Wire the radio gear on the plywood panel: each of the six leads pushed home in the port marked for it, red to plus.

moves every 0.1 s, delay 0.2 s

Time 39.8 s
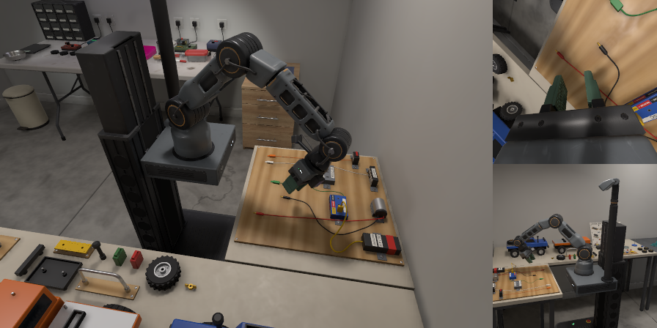C539 R529645405449585514569531566032e495560439

R478505497513489509500
R479506497513489509500
R481507497513489509500
R484509497513489509500
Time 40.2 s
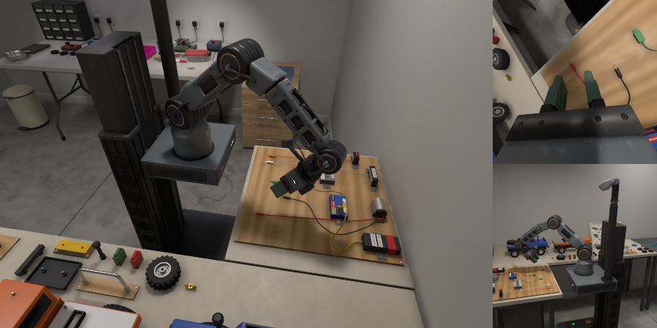C539 R519647404435573521553524581032e496563435

R485510497513488510500
R487511497513488510500
R489512497513489509500
R491513497512491507500
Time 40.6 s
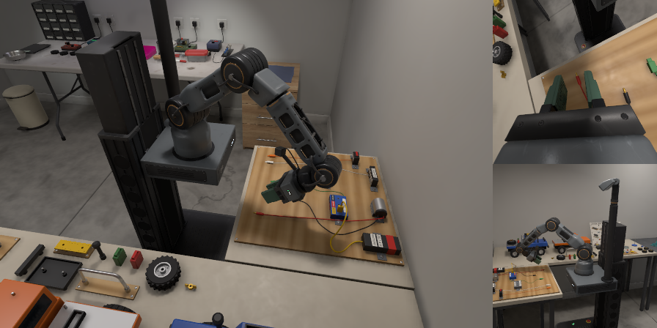C539 R512650403423559522536513592032e500569432

R493514497509492506500
R495514499506495504500
R498512500
R499508500
